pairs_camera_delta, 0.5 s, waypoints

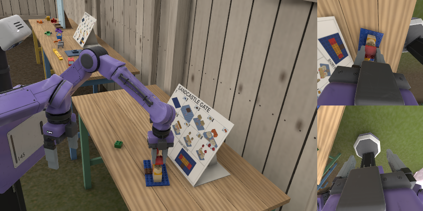R -286 147 853, -6 89 46, -28 43 -86, 94. L 1 213 1116, -7 88 46, -98 2 -18, 31. Base. Camera 1551, 6 -89 -46

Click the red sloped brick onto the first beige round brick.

R: position x=+0 y=+0 z=+1 | L: position x=+0 y=+11 z=-1 rotation rx=-0.5 ry=+1.8 rz=+0.7 grip=-30 | base forward=+0 left=+0 turn_left=+0.0
